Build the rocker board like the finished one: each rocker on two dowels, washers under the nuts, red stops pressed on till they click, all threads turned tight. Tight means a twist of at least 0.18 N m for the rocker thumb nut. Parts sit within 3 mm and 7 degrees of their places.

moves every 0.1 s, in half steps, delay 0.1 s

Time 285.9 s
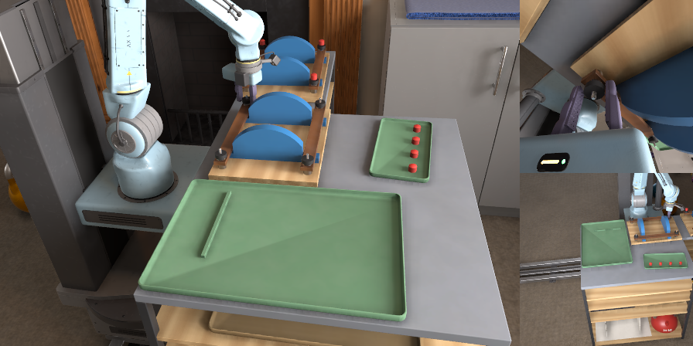C535 R485652545500600500588500452034e426551517

R504500515500394500500
R500500514500396500500
R496500514500396500500
R494500513500394500500
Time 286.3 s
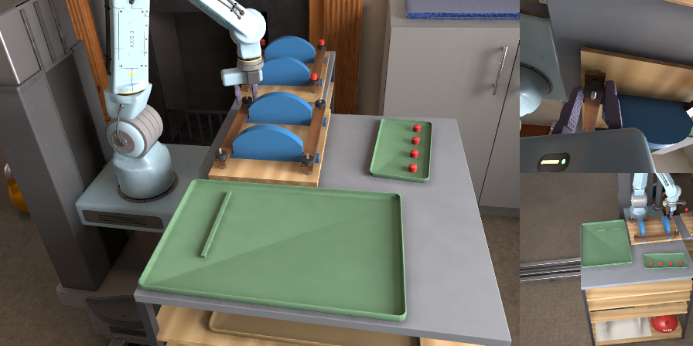C535 R486652548500600500595500530034e429552517

R492500511500396500500e501500492
R489500508500398500500
R487500506500400500500
R487500506500402500500
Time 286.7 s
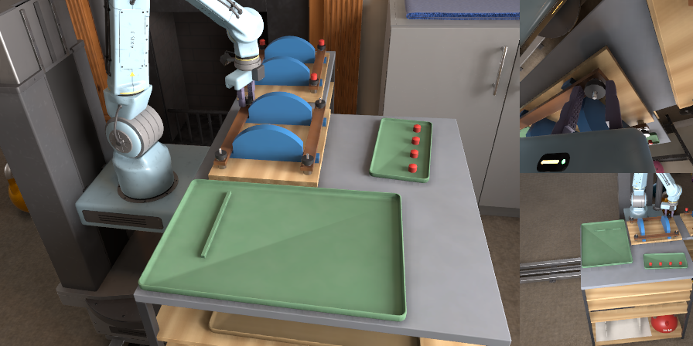C535 R484652550500600500546500589034e429552516

R488500502500402500500
R488500500500404498500
R488500498500408498500
R488500496500410500500
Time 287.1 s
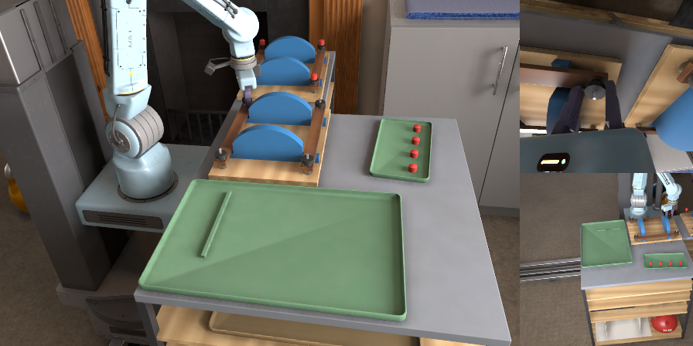C535 R481652551501600500475500597034e426551517

R489500492500412500500
R491498493500412500500
R491498491500410500500
R493500489500410500500
